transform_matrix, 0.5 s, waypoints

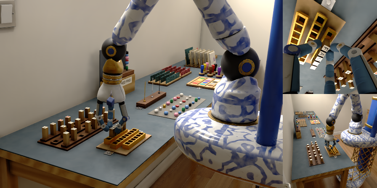R 414 159 55, 5 0 -100, 100 0 5, 16, tips 0 -28 147, 8 5 147, -9 5 147. Base. Camera -155 1070 482, 43 -86 -28, -89 -46 4
matrix: -0.004 0.999 0.046 0.414 1.000 0.003 0.004 0.159 0.004 0.046 -0.999 0.055; gripper: 0.016; thumb: 0.000 -0.028 0.147; index: 0.008 0.005 0.147; middle: -0.009 0.005 0.147
base: 0.000 0.000 0.000

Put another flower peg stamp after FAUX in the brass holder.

matrix: -0.004 0.999 0.046 0.446 1.000 0.003 0.004 0.165 0.004 0.046 -0.999 0.081; gripper: 0.017; thumb: 0.000 -0.029 0.147; index: 0.009 0.005 0.147
